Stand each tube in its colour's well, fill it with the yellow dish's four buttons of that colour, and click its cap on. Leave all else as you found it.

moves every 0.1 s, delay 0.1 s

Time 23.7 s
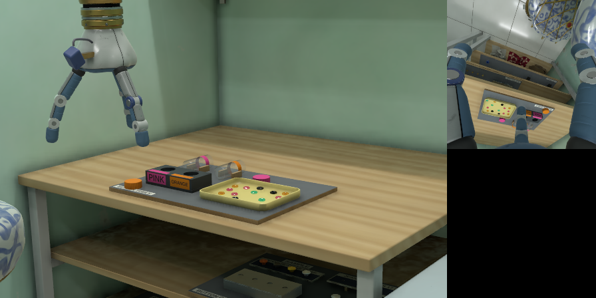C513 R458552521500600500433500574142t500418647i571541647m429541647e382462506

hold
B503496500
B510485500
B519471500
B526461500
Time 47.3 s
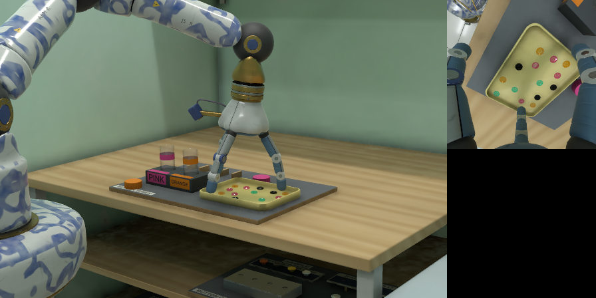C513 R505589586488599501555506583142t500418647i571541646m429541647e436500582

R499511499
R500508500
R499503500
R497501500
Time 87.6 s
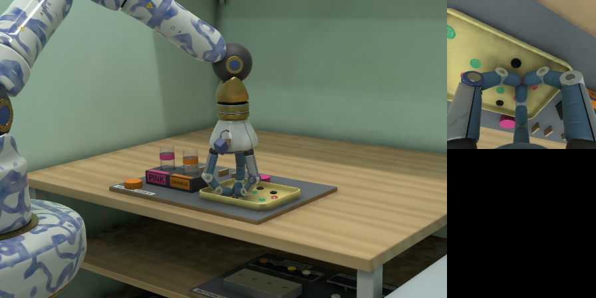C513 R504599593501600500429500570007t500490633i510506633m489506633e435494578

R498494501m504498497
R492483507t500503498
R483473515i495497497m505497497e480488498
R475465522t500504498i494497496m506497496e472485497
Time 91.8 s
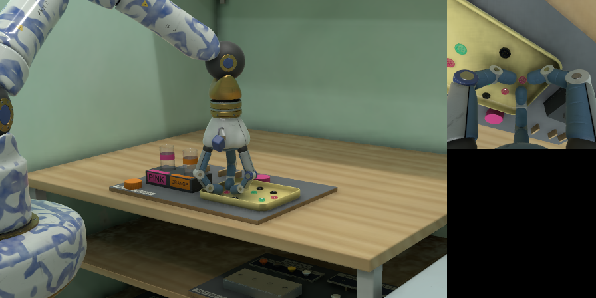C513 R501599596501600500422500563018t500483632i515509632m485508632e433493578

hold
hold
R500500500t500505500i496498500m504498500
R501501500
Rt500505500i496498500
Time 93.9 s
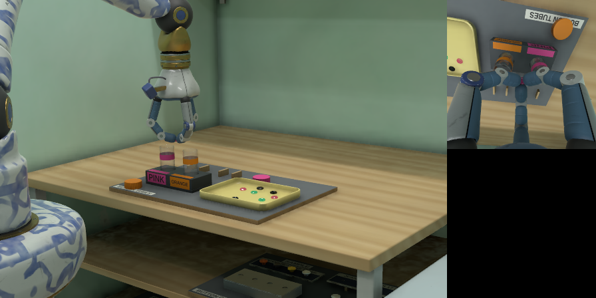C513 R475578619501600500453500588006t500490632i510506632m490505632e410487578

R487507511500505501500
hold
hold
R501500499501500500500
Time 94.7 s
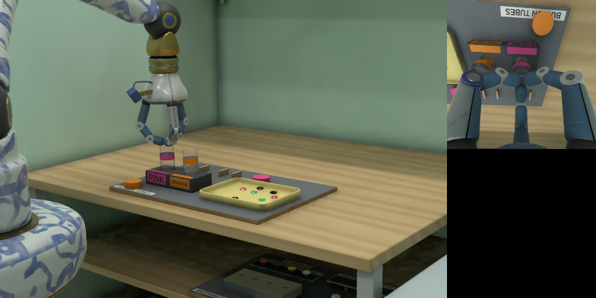C513 R470580623501600501462500592006t500490632i510506632m490505632e406489580

R500500500500513500500t500499500i501500500m499500500
R500500500500514500500t500499500i502500500m499501500
R500499500500514500500t500498500i502501500m498501500e495505504
R502498499500514500500t500496500i503502500m497502500
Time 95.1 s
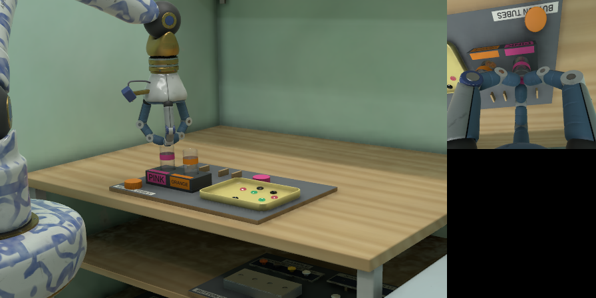C513 R470580623501600501479499598008t500489632i511506632m489506632e405490580

R511495494500516500500t500494500i503502500m496502500
R524492486500519500500m497502500
R537494478500525500500
R546499474500530500500i501501500e526510508
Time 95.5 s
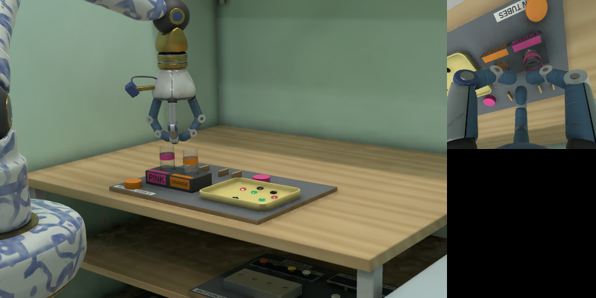C513 R477578619501600501504499600017t500483632i514508632m486508632e407491581

R549508472500533500500e530517511
R548517473500532500500e533520511
R544526474500530500500e534522510
R539531478500526500500e532524509
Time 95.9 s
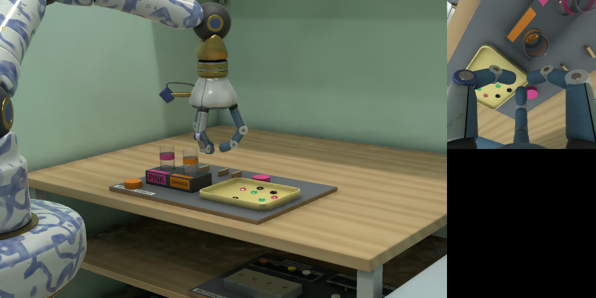C513 R497582608500600500549499587018t500483632i515508632m485508632e419497585

R530530483500520500500
R521524488500514499500
R510513493500507499500
hold
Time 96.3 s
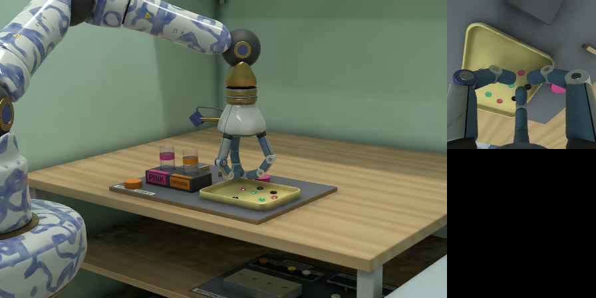C513 R508594601500600500570500571018t500483632i515508632m485508632e431506588

R500500500
hold
R500501500
R499507500
R498512500500500499500
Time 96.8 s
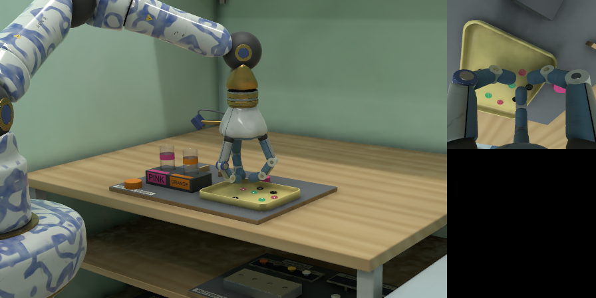C513 R508595601501600500570499571018t500483632i515508632m485508632e431507588

R499511501
R500506500
R500503500
hold
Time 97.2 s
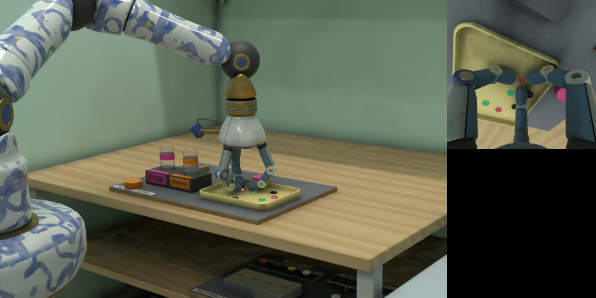C513 R508599601502600500570499571018t500483632i515508632m485508632e431508589

hold
hold
R500500500t500503500i498499500m503499500
R500501500t500505500i496498500m504498500
Rm504498500
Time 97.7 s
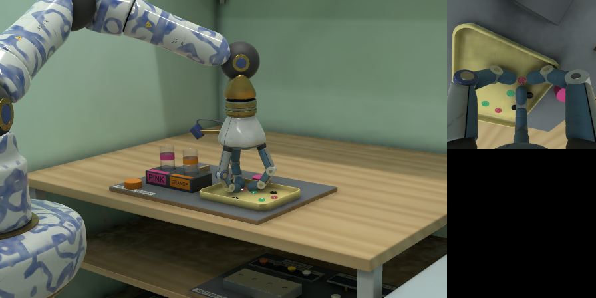C513 R508599601502600500570499571014t500485632i513508632m487507633e431508589

Rt500504500i496498500m504498500
Rt500504500i496498500m504498500
Rt500504500i496498500m504498500
Rt500500499i499499499m501499499
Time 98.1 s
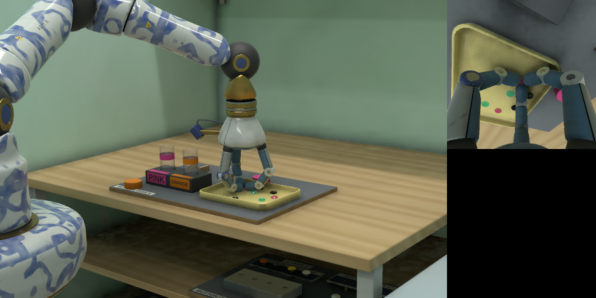C513 R508599601502600500570499571007t500489633i510506633m490506633e431508589

R500499500t500501498i496498497m504498497
R499495500t500502498i496497496m504497496
R491484505500498500500t500503498
R481473510500496500500i495497496m505497496e480486498
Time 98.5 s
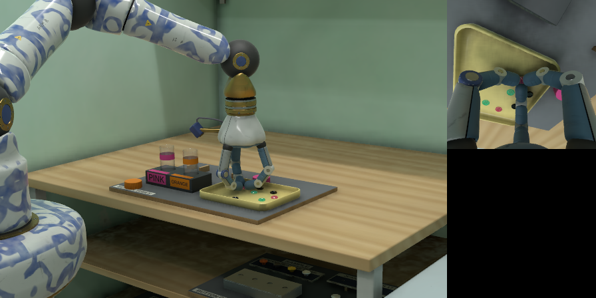C513 R508598601502600500570499571006t500488632i510506632m490505632e431508589

R471465516500494500500t500504497m506498496e471482497
R465461521500493500500t500505497i494496496e467479494
R460464523500491501500i494496495m507497495e466480492
R456471525499490501500
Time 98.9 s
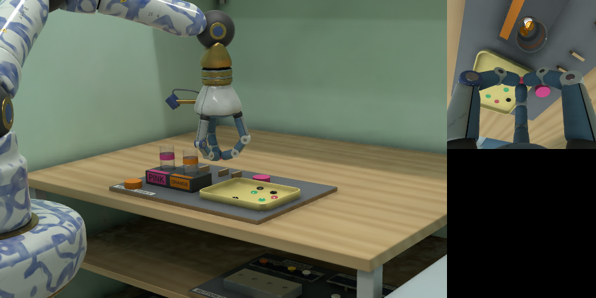C513 R495583609502600501563498577006t500489632i510505632m490505632e420500587

R453483527499490501500
R453495527500490501500e468494496
R460506523500492501500
R472512516500494500500
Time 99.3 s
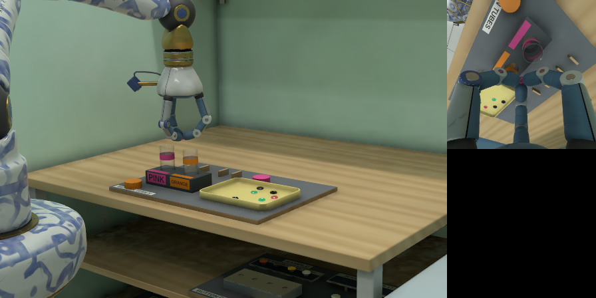C513 R475577620501600501551499586006t500489632i510505632m491505632e405495584

R486510508
hold
hold
hold
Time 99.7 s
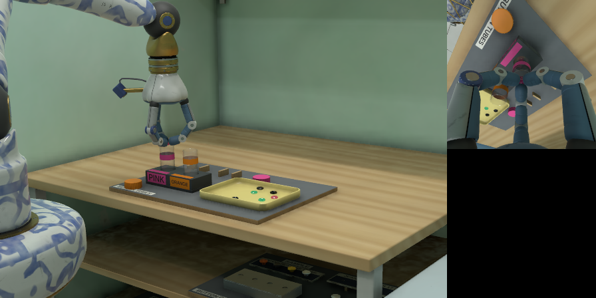C513 R470580623501600501548499588006t500489632i510505632m491505632e401496584

R500499500500495500500t500502498i497498498m503498498
R500499500500490500500t500499500i499500500m501500500
R500500500500488500500i501500500m499501500
R500500500500488500500t500498500i502501500m498501500
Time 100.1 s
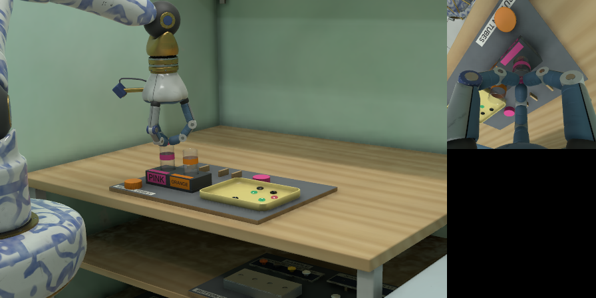C513 R470580623501600501540499592007t500488632i510505632m490505632e401495584

R500499500500488500500t500498500i503502500m497501500
R502499498500489500500t500496500i504502500m496503500e502499499
R512496491500493500500i503502500
R525494483500497500500
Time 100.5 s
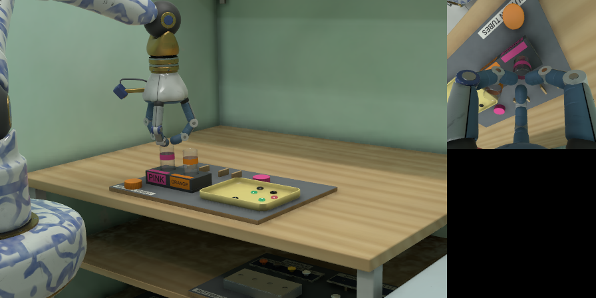C513 R471580623501600501524499597014t500485632i513507632m487507632e402494583

R538495474500498500500t500499500e525497499
R546500468500498500500e531500500
R549505465500498500500m499500500e535503500
R550510465500498500500e538506500
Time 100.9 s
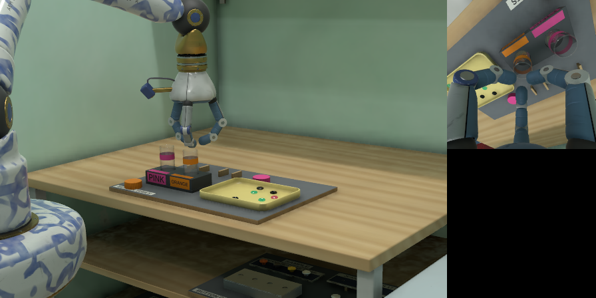C513 R487579611501600501521499598017t500483632i514508632m486508632e412493582

R549515466500497499500e540509500
R548519466e540512499
R546522467500498499500e541515499
R544524469500498499500e540517497
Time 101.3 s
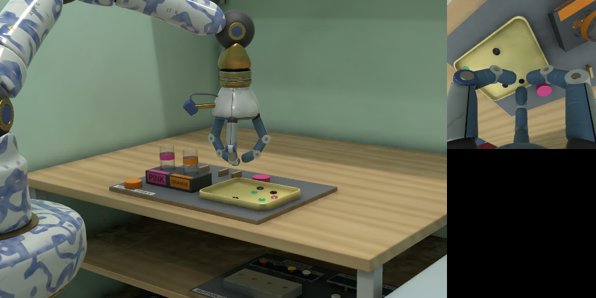C513 R510587595501600500517500598017t500483632i514508632m485508632e433498582

R537521475500498499500e534516496
R526516481e525513496
R514509490e513507498
hold
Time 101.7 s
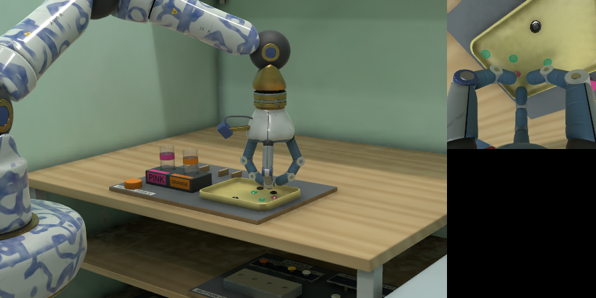C513 R522594586501600500516500599017t500483632i514508632m485508632e444503581

hold
hold
hold
hold
R500507499
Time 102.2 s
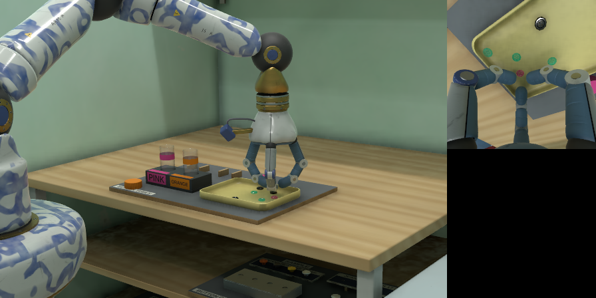C513 R522594586502600500516500599017t500483632i514508632m485508632e445504581

R500513499
R500512499500499501500
R500507500
R500503500500500500500
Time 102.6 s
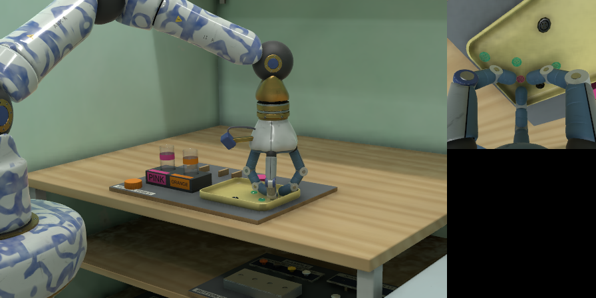C513 R522599586501600500515500599017t500483632i514508632m485508632e446505581

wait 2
R500500499
Rt500503500i498499500m502499500
Rt500505500i496498500m504498500
R500501500
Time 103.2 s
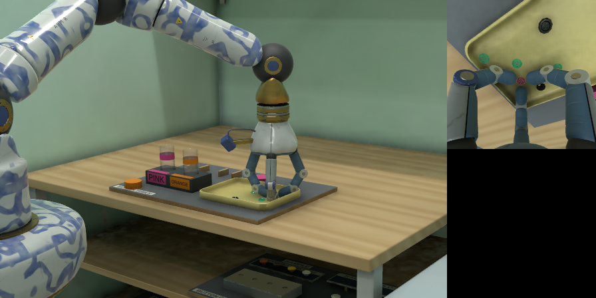C513 R522599586501600500515500599017t500484632i514508632m485508632e446505581

Rt500504500i496498500m504498500
Rt500504500i496498500m504498500
Rt500504500i496498500m504498500
Rt500500499i499499499m501499499
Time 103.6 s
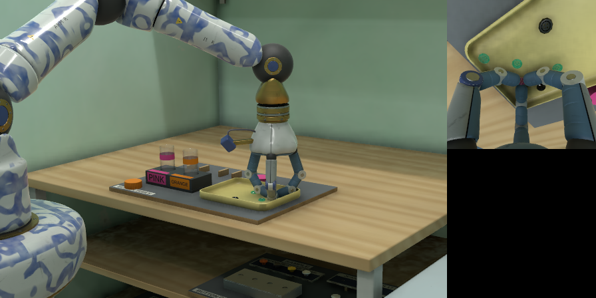C513 R522599586501600500515500599007t500489632i510506632m490506633e446506581

Rt500502498i496498497m504498497
R500499500i496498496m504498496
R498494501
R489485508
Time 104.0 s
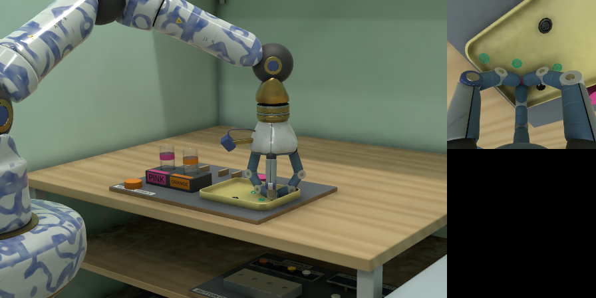C513 R522598586501600500515500599006t500489632i510505632m490506632e445505581

R478477516t500503497i495497496m505497496e475486504
R466471524t500504497i494497496m506497496e465482504
R458469529e459479502
R455471531e458481501
